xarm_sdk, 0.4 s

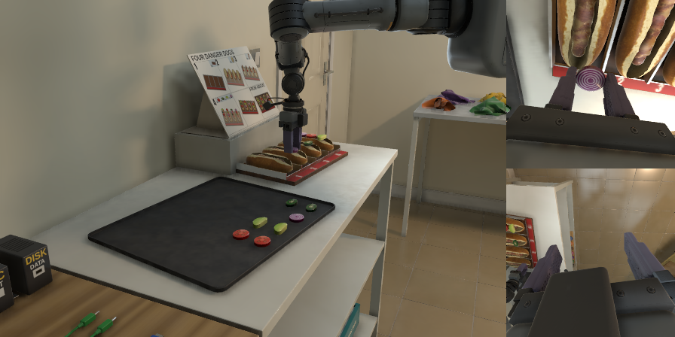R 392 -158 523, 0 0 -100, -50 -87 0, 94. L 356 469 100, -1 -1 -100, 63 -77 0, 41. Base. Camera -1037 1004 529, 91 -26 -32, -28 -96 0
right.set_servo_cartesian([391.5, -158.4, 523.3, 179.9, -0.1, -30.1])
right.set_gripper_position(850)
left.set_servo_cartesian([356.5, 468.9, 100.3, 179.9, 0.4, 39.2])
left.set_gripper_position(369)
base.move(0.0, 0.0, 0.0)

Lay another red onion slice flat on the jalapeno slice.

right.set_servo_cartesian([391.5, -158.5, 523.3, 180.0, 0.0, -30.1])
left.set_servo_cartesian([446.8, 421.4, 100.0, 179.8, 0.3, 39.2])
left.set_gripper_position(353)
base.move(0.0, 0.1, 0.0)
